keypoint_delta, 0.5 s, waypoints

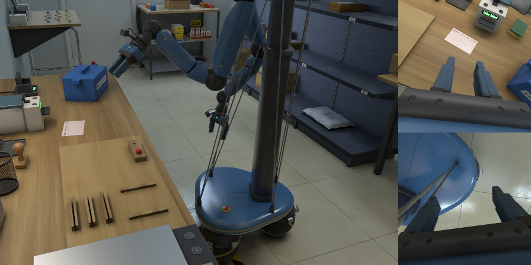R 125 938 1847, -10 99 -4, -65 -4 76, 94. L -316 428 1353, -62 64 -45, -59 -1 81, 36. Base. Camera 1465, 1 45 89, 100 -2 0

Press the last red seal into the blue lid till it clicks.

L565518350538504437568503469 B500500500
